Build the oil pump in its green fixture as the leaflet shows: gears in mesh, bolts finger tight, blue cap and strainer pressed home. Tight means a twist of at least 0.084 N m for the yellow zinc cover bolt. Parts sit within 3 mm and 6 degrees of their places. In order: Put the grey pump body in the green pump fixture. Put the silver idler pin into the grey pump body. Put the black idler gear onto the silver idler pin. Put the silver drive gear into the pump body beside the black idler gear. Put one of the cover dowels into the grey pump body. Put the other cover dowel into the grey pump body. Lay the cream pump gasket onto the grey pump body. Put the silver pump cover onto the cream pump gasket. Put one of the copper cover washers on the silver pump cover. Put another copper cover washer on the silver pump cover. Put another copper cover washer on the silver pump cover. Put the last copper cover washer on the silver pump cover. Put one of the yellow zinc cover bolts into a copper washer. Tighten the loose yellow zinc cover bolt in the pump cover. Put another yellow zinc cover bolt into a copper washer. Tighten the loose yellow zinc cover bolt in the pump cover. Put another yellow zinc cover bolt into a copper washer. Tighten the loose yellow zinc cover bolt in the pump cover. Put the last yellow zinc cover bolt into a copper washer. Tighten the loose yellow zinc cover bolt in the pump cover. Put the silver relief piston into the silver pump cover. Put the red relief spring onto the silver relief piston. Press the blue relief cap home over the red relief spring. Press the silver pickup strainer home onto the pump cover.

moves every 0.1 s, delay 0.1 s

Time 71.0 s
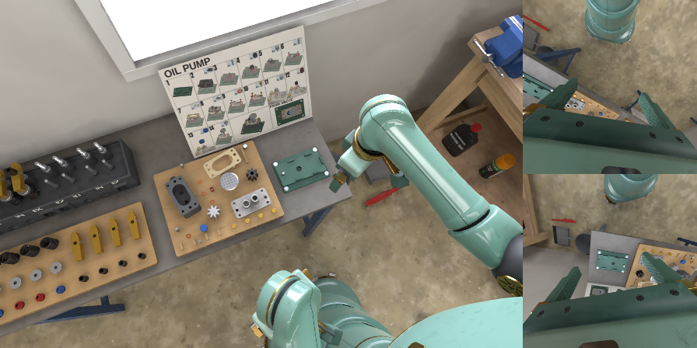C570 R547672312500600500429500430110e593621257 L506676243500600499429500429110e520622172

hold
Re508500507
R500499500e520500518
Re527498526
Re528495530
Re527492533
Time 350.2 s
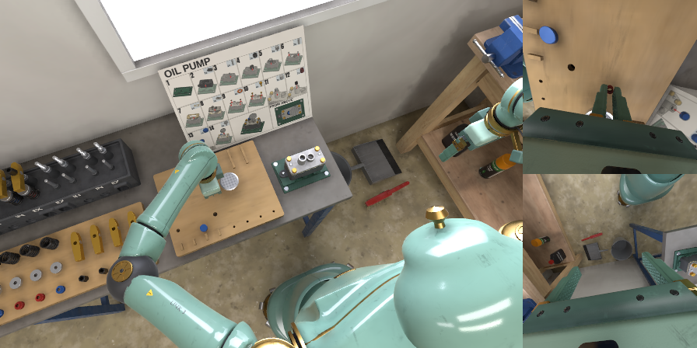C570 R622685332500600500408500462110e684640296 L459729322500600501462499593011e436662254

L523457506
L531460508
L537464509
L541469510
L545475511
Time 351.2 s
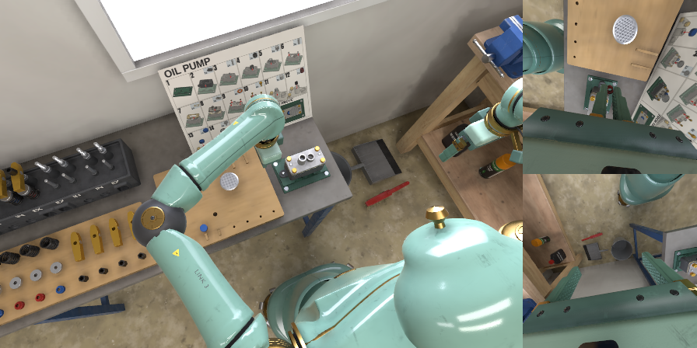C570 R622685332500600500408500462110e684640296 L500699333500600500462500593011e452642276

L549506513
L546514512
L536520509
L526523506
L514520503
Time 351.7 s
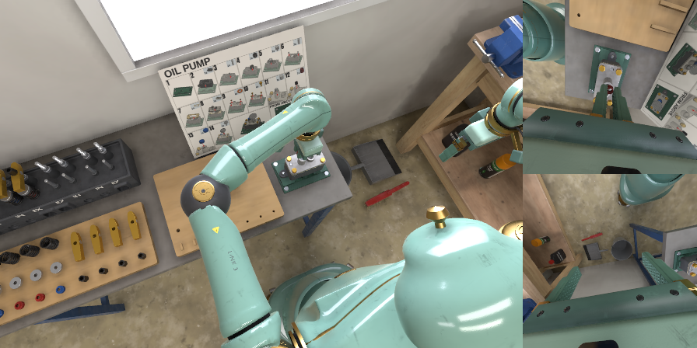C570 R622685332500600500408500462110e684640296 L524705339500600500462500593011e471644288

L505514501
L501507499
hold
hold
hold
L499501500
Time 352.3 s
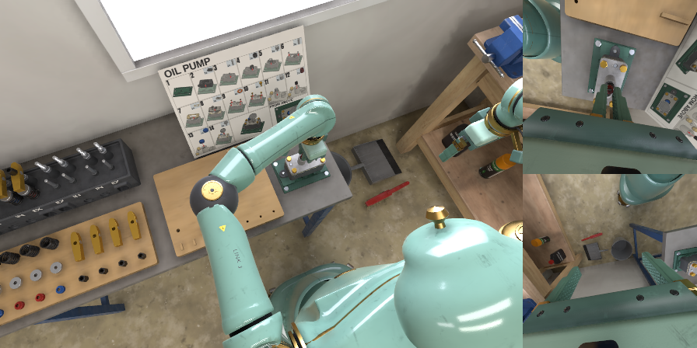C570 R622685332500600500408500462110e684640296 L526711340501600500462500593011e474649289

L499502500
L500503500
L500504499
L500505499
L500505500
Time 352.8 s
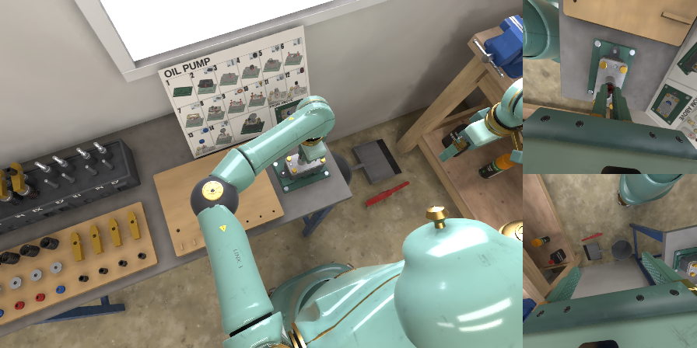C570 R622685332500600500408500462110e684640296 L526712340501600500462500593011e474650289

L500503500
hold
L500500499
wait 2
L500499500500500500515
L500499500500500500507
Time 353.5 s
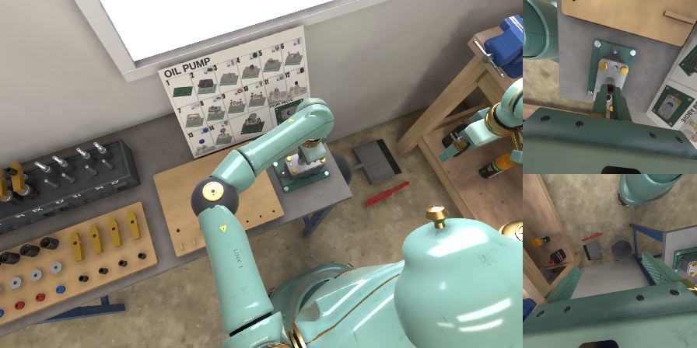C570 R622685332500600500408500462110e684640296 L526714340501600500462500593011e474651289

hold
hold
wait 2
L500492499
L497485498500498500500
L482484489500490500500
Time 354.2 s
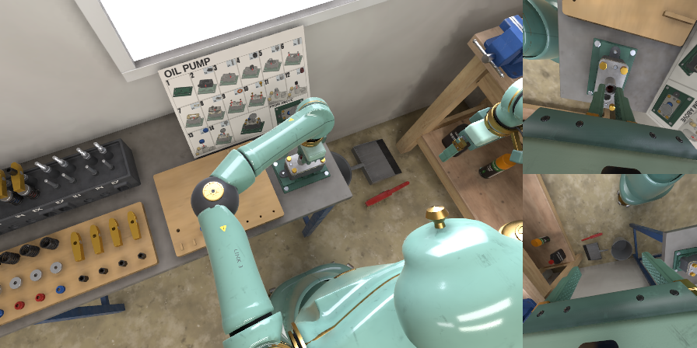C570 R622685332500600500408500462110e684640296 L526711340501600501462500593018e474649289

L466487477500482500504
L456492471500477500500
L453497469499474500503
L452500468499473500500
L452501468499474500503
